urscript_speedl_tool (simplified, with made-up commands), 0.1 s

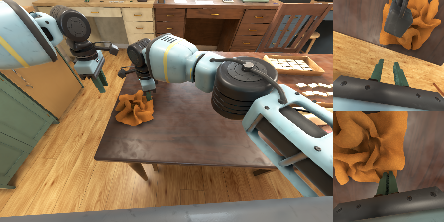R -81 409 399, -1 100 1, -31 -1 95, 3. L -249 324 376, 0 100 0, 5 0 -100, 28. Base. Head -3 52. Camera 423, 0 79 62, 100 0 0

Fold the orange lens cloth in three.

right: speedl(in_tool([-0.004, -0.008, -0.030, 0.00, 0.00, 0.00]), a=5)
right: rq_move(254)
left: speedl(in_tool([0.000, 0.000, 0.000, 0.00, 0.00, 0.00]), a=5)
left: rq_move(191)
set_base([0.000, 0.000, 0.00])
set_head([0.00, 0.00])
